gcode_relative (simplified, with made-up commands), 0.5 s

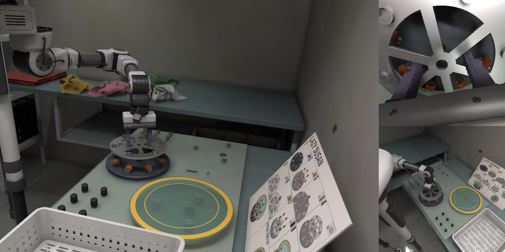R 512 -253 97, 0 0 -100, -95 32 0, 62. Base. Camera 43 -1177 579, 56 75 -36, 81 -58 7

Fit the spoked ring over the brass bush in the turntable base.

G91 G1 X-0.4 Y0.4 Z-15.4 A0.0 B0.0 C0.0 S22.1
